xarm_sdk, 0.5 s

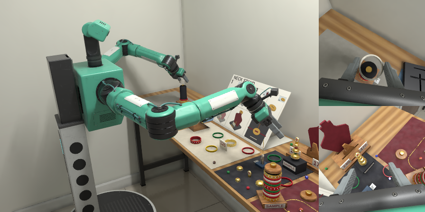R 590 -705 199, 50 -43 -75, -65 -76 0, 75. L 687 250 171, 62 26 -74, 39 -92 0, 55. Base. Camera -236 -1471 732, 36 86 -36, 91 -42 -7
right.set_servo_cartesian([590.5, -704.7, 199.1, -179.8, -41.4, -40.5])
right.set_gripper_position(576)
left.set_servo_cartesian([687.3, 249.7, 170.9, 179.9, -42.1, 22.8])
left.set_gripper_position(429)
base.move(0.0, 0.0, 0.0)

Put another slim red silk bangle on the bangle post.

right.set_servo_cartesian([573.2, -766.2, 89.7, -180.3, -41.5, -46.7])
left.set_servo_cartesian([687.3, 249.3, 171.1, 179.8, -42.1, 22.8])
left.set_gripper_position(425)
base.move(0.1, 0.1, 0.0)
